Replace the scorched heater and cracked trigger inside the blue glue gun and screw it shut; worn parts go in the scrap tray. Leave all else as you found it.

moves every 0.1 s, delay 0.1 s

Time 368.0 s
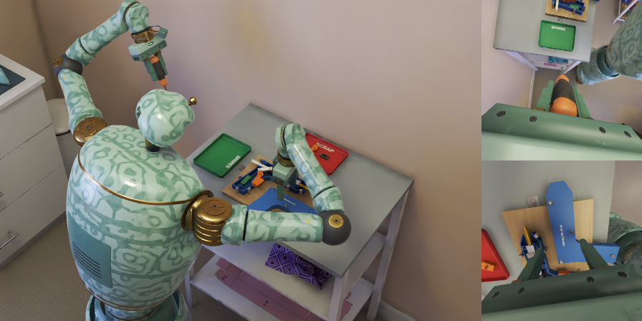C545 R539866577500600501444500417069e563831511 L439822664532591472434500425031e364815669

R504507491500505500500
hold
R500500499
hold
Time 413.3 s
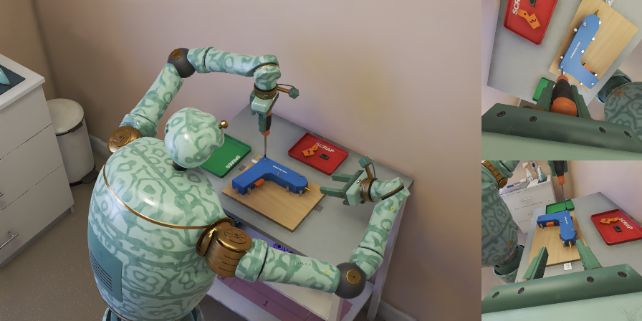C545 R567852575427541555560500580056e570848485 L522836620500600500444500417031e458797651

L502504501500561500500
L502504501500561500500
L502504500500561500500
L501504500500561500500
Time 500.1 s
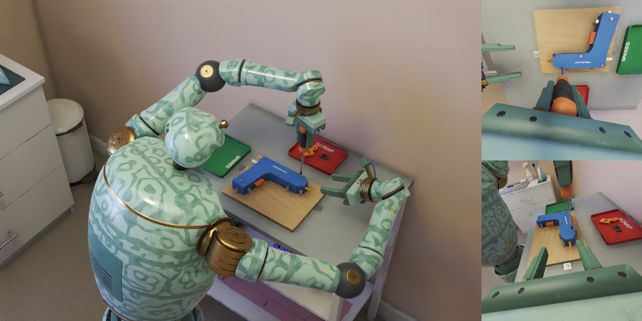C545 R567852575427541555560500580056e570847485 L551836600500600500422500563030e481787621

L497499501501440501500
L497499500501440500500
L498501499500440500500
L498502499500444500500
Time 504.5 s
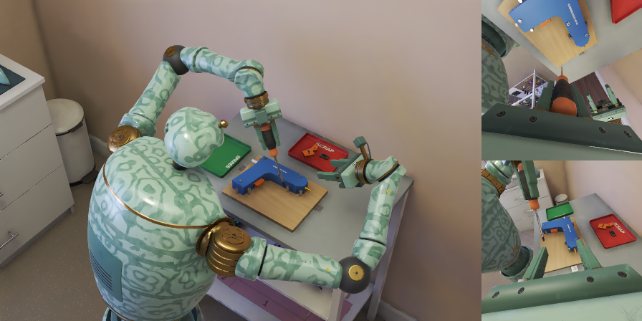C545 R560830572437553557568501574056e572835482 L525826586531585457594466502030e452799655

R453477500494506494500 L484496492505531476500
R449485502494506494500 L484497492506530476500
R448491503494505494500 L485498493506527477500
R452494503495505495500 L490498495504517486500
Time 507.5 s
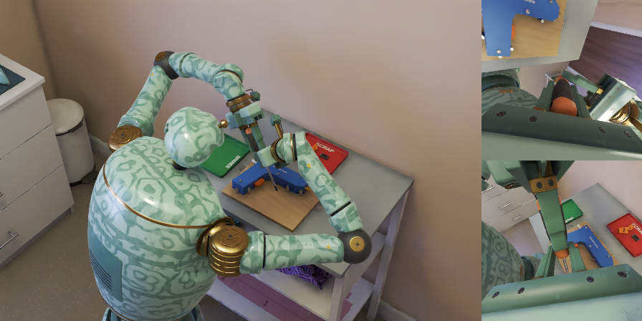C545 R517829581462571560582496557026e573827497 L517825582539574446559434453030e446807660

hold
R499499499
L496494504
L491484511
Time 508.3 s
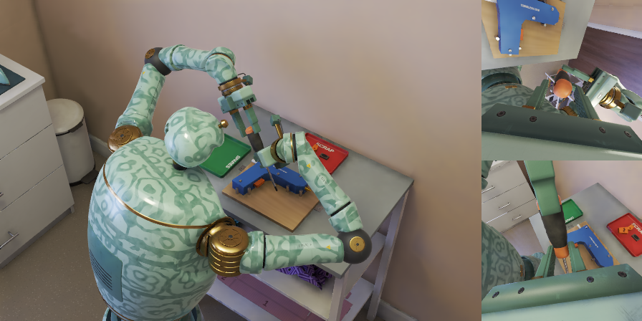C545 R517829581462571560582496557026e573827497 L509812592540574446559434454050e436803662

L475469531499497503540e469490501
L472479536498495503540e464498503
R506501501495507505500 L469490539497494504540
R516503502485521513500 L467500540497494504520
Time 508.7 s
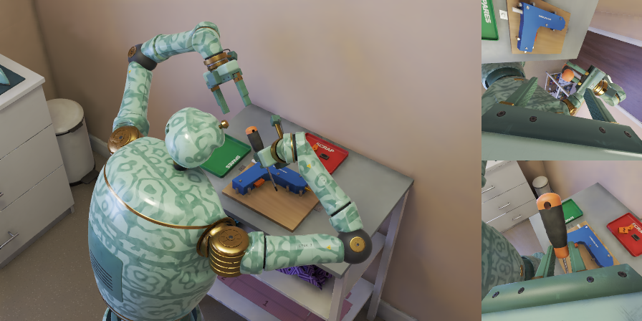C545 R518829581462571559584499554026e573827497 L498802606540574446565435460108e422803663

R524506502477532520500 L467506539498494504500
R527506503475536521500 L467508539498494504500
R528507503476538520500 L469507536498494504500
R528507503477539519500 L473506532498495504500
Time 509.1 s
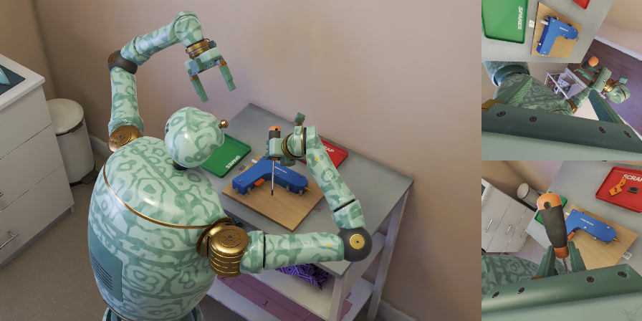C545 R529832583467580551593537502026e573825498 L485805623542574447571437468110e406809663

R528506502478540518500 L478505527499496504500
R528506502478541517500 L483505521499497503500
R527506502479542516500 L489503513499498502500
R527506502479542515500 L494501506500499501500
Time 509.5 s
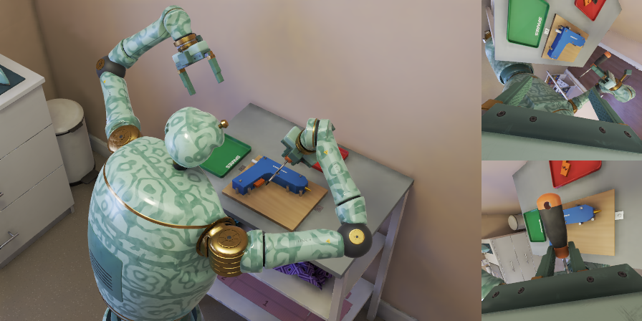C545 R541835584473587542563549440026e573823500 L477807632541574447575439473110e399812662

R528506502480543514500
R528506502481544512500
R527506502482545511500 L500500499
R527506503483545510500
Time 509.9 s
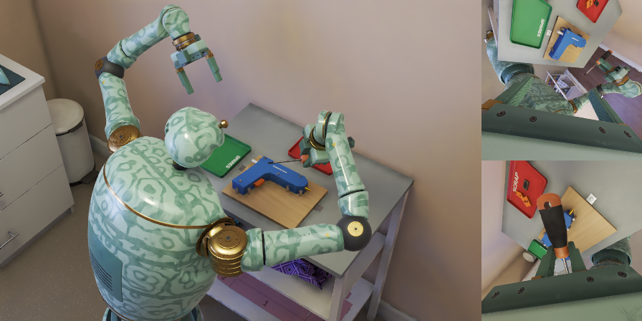C545 R553838585479592532503533406026e573819503 L477807632541575448575440473110e398812662

R527506502483546509500
R527507502484546507500
R527508502485546506500
R526510502486547505500
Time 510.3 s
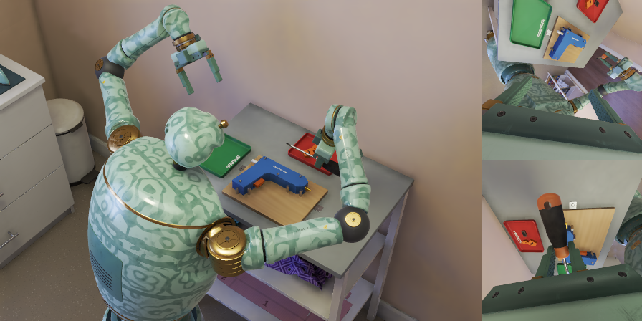C545 R564841586486597521439508421026e572817507 L477807632541575448575440473110e398812662

R525512502487548503500e497502513
R523515501488548502500e498505514
R521518501489548501500 Le498497498
R519520501489548500500
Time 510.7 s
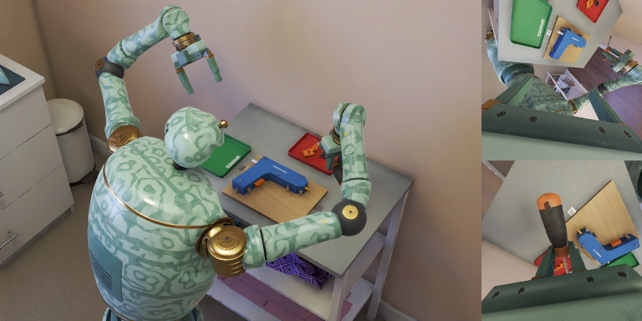C545 R574848586493599511402495479026e571818513 L477807632541575448575440473110e398812662

R516521500490548498500
R512523499491548497500
R508528499493538497500
R505533499497520498500
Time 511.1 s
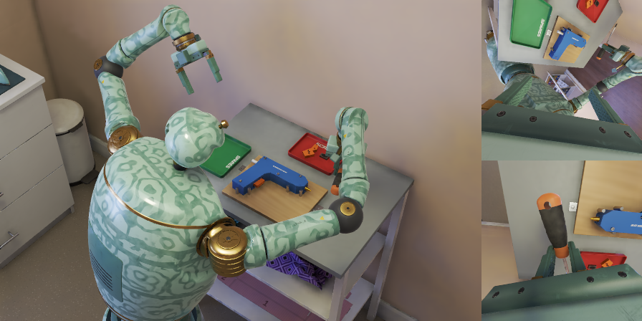C545 R580858587499600500410499543026e570823518 L477807632541575448575440473110e398812661

R502532499499506499500
R501527499
R500517500
R499507500
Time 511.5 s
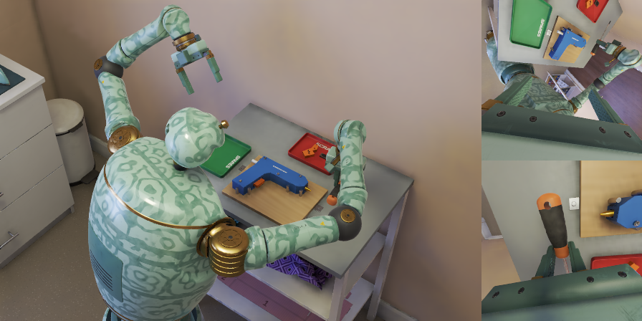C545 R581870587500600499412501548026e570830517 L477807632541575448575440473110e398812661

hold
hold
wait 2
R500499499
hold
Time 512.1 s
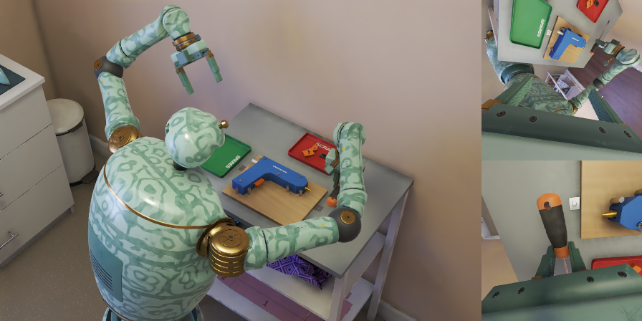C545 R581870586500600499412501548026e570831517 L477807632541575448575440473110e398812661

hold
hold
R501508498501500500500
R502518497
R501522497
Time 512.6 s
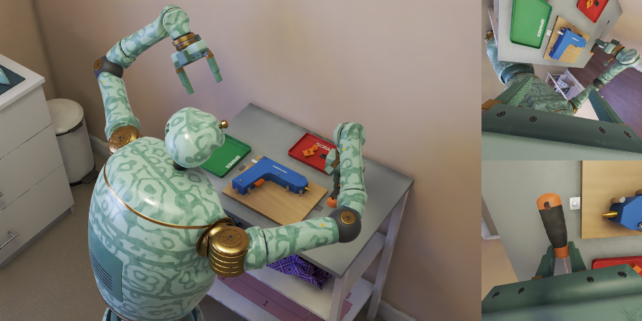C545 R581872586500600500412500548026e570833516 L477807632541575448575440473110e398812661

R500520499
R499515499
R500510500
R500505499
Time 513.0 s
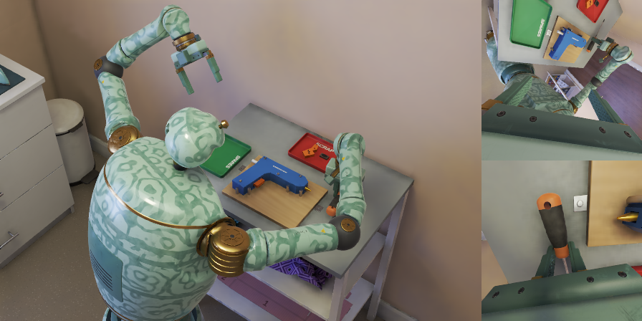C545 R581880586500600500412500548026e570838515 L477807632541575448575440473110e398812661

hold
hold
hold
R499500500500501500516
hold
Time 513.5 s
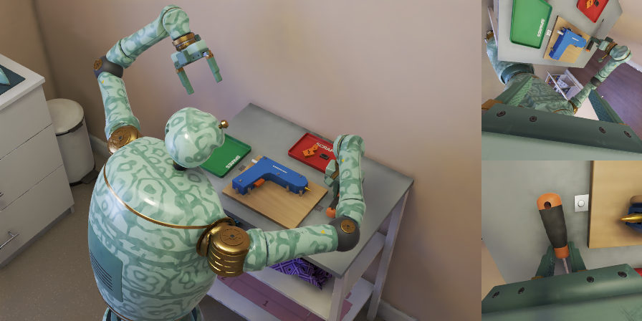C545 R582881586500600500412500548026e570838515 L477807632541575448575440473110e398812661

R500499500
R500498499
R500496499
R500485499
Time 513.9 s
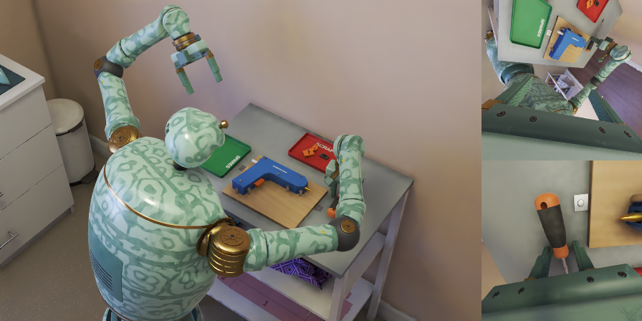C545 R581881586500600500413500548042e570838515 L477807632541575448575440473110e398812661

R500471500500500500540
R499460499500500500540
R497455498500500500540
R492453493500500500530
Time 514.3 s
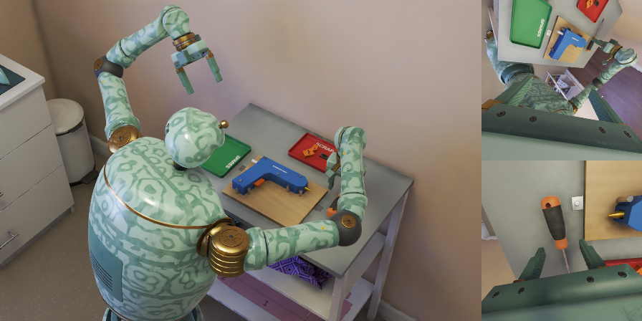C545 R581868585500600500413500549090e570828516 L477807632541575448575440473110e398812661

R485454488
R480461484
R479470483
R481479484
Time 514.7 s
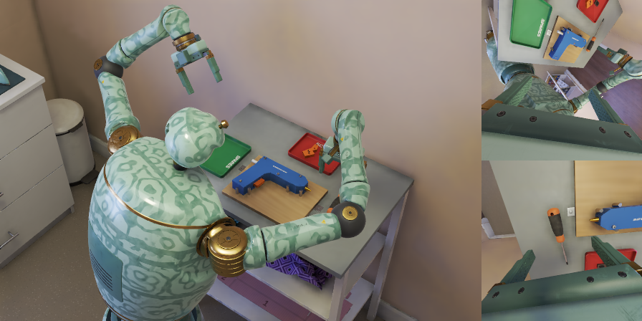C545 R575851581501600501413500548110e571819511 L477807632541575448575440473110e398812661

R484486487
R490492493
R496497497
hold
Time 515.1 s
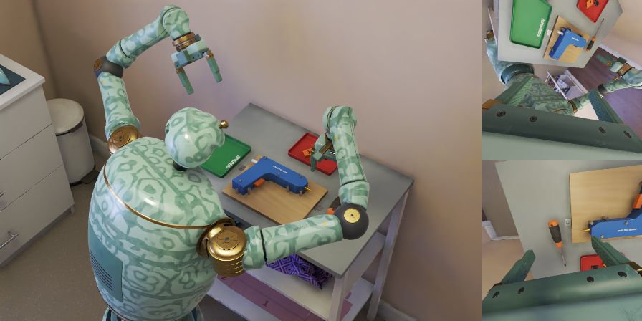C545 R570846576501600501413500548110e571817508 L477807632541575448575440473110e398812661

hold
hold
hold
hold
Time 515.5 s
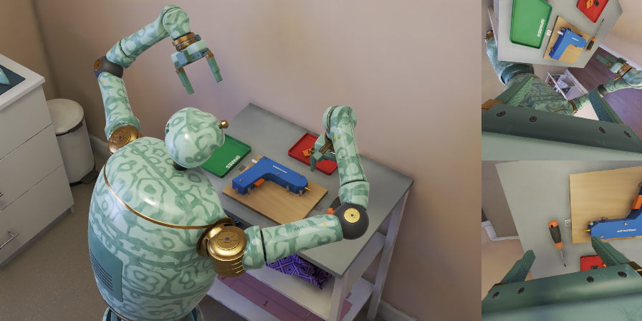C545 R570846576500600500413500548110e571817508 L477807632541575448575440473110e398812661

hold
hold
hold
hold
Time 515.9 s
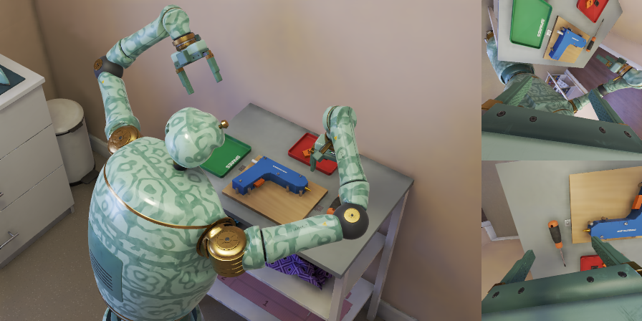C545 R570846576500600500413500548110e571817508 L477807632541575448575440473110e398812661

hold
hold
hold
hold
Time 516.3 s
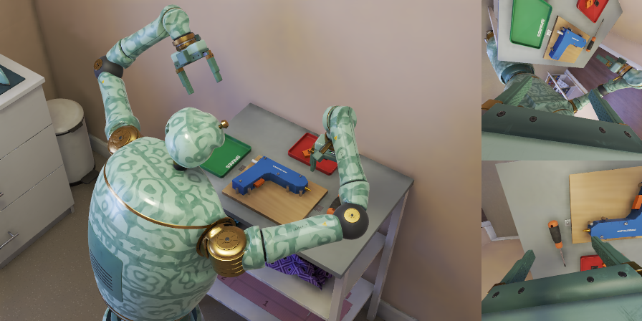C545 R570846576500600500413500548110e571817508 L477807632541575448575440473110e398812661

done
